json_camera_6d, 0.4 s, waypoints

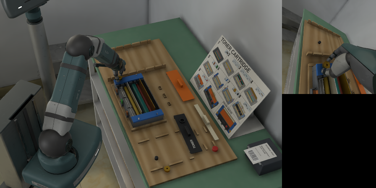R -109 -87 1931, 0 71 71, 33 -67 67, 16, tips 15 25 124, 16 68 126, 6 45 69. Base. Camera 1386, 0 -71 -71
{"arm": {"position": [-0.109, -0.087, 1.931], "rotation": [-0.943, -0.233, 0.237, 0.332, -0.666, 0.668], "gripper": 0.016, "thumb": [0.015, 0.025, 0.124], "index": [0.016, 0.068, 0.126], "middle": [0.006, 0.045, 0.069]}, "base": [0.000, 0.000, 0.000]}

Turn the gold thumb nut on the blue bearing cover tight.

{"arm": {"position": [-0.109, -0.087, 1.930], "rotation": [-0.943, -0.231, 0.240, 0.333, -0.667, 0.666], "gripper": 0.006, "thumb": [-0.002, 0.032, 0.124], "index": [0.032, 0.060, 0.126], "middle": [0.006, 0.045, 0.068]}, "base": [0.000, 0.000, 0.001]}
